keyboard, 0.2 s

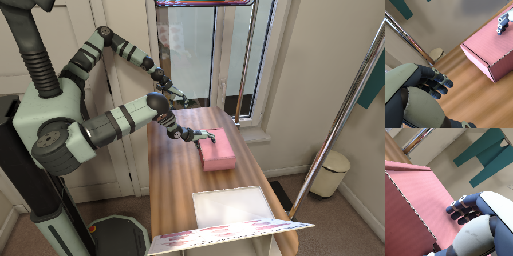R 73 731 839, 36 92 14, 87 -38 31, 68, tips 13 -1 104, 17 80 105, 3 79 105, -10 79 102. L -65 634 1019, 4 96 -27, -99 0 -15, 57, tips 13 -4 105, 18 -74 105, 3 -74 105, -10 -75 102. Base. Camera 1661, 1 60 80, 100 -1 0

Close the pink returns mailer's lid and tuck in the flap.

R> d4 w1 x2 thumb -1 1 0
